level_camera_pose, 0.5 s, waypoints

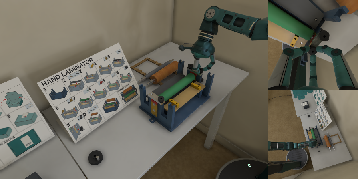R 283 538 742, 11 99 10, 70 -15 70, 22, tips 0 -21 152, 16 9 151, -16 9 151. Base. Camera 695, -5 66 75, 100 7 0
R571635436511599510570485570022t500500500i500500500m500500500 B500500500

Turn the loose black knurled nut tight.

R571634435514599494591485461007t500510496i494495497m507494496
